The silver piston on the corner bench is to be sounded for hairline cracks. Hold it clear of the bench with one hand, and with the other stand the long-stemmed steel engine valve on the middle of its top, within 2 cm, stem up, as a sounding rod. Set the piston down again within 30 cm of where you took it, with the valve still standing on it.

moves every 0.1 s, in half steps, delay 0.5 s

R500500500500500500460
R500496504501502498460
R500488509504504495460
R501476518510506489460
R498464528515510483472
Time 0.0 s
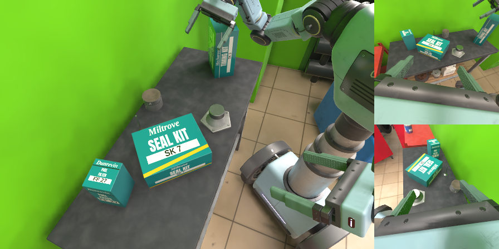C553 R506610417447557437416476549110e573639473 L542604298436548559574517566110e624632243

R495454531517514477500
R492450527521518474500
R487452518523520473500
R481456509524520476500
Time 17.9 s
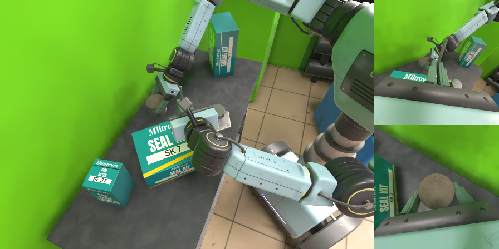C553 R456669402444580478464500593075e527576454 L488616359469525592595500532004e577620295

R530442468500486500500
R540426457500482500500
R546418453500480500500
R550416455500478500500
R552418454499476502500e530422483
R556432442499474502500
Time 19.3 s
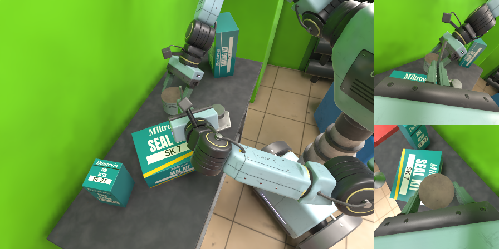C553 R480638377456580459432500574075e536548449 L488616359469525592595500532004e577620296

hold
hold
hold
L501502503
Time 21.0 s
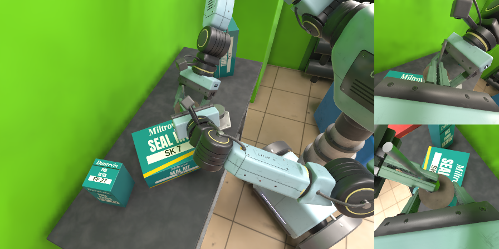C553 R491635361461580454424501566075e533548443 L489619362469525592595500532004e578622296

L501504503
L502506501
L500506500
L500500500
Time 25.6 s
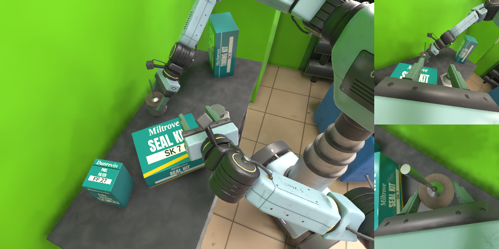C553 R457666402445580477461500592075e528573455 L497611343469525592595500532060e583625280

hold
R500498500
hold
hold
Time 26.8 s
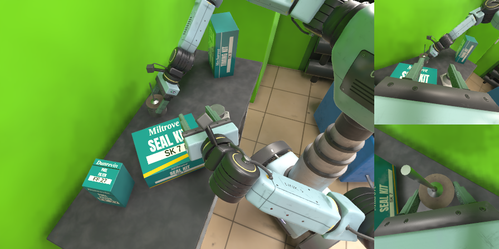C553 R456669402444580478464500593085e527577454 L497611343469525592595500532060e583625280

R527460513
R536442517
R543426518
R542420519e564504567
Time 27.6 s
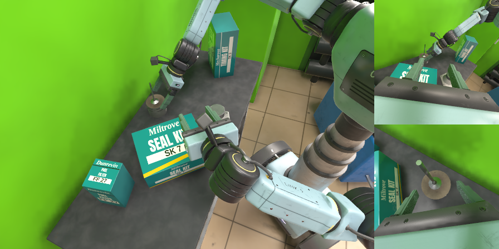C553 R462661405444580478464501593095e534574462 L497611343469525592595500532060e583625280

hold
hold
hold
hold
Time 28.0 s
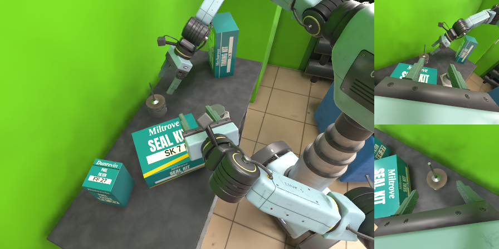C553 R470646408445580478464501593095e545577474 L497611343469525592595500532060e583625280

R500498500
hold
hold
hold
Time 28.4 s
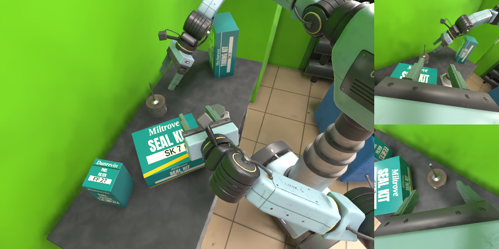C553 R471643408445580478464501593095e547577476 L497611343469525592595500532060e583625280

hold
hold
hold
hold
hold
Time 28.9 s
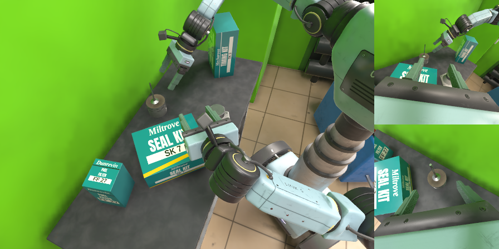C553 R471642408445580478464501593095e547576476 L497611343469525592595500532060e583625280

hold
hold
hold
hold
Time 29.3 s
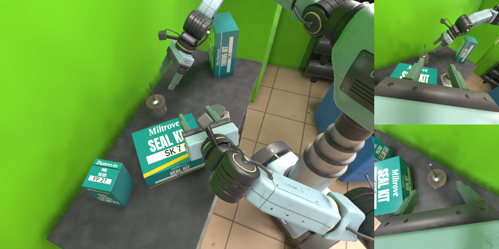C553 R471642408445580478464501593095e547576476 L497611343469525592595500532060e583625280

hold
hold
hold
hold
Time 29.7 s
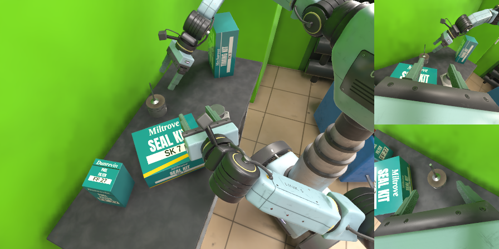C553 R471642408445580478464501593095e547576476 L497611343469525592595500532060e583625280

done
